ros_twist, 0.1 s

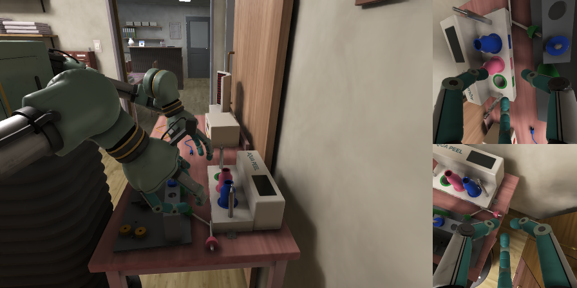R 511 -249 200, 53 22 -82, -5 -96 -29, 23, tips 0 -20 147, 17 10 146, -17 10 146. L 528 12 150, 42 -11 -90, -85 -39 -35, 66, tips 0 41 147, 35 -21 146, -35 -20 146. Base. Camera 528 -599 475, 8 91 -42, 100 -8 2

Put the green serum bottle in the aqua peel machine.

right_twist: {linear: {x: 0.000, y: 0.000, z: 0.000}, angular: {x: 0.00, y: 0.00, z: 0.00}}
right_gripper: {position: 0.024}
right_thumb: {thumb_x: 0.000, thumb_y: 0.000, thumb_z: 0.000}
right_index: {index_x: 0.000, index_y: 0.000, index_z: 0.000}
right_middle: {middle_x: 0.000, middle_y: 0.000, middle_z: 0.000}
left_twist: {linear: {x: -0.145, y: 0.019, z: -0.036}, angular: {x: -0.09, y: -0.11, z: 0.04}}
left_gripper: {position: 0.066}
left_thumb: {thumb_x: 0.000, thumb_y: 0.000, thumb_z: 0.000}
left_index: {index_x: 0.000, index_y: 0.000, index_z: 0.000}
left_middle: {middle_x: 0.000, middle_y: 0.000, middle_z: 0.000}
cmd_vel: {linear: {x: 0.000, y: 0.000}, angular: {z: 0.00}}
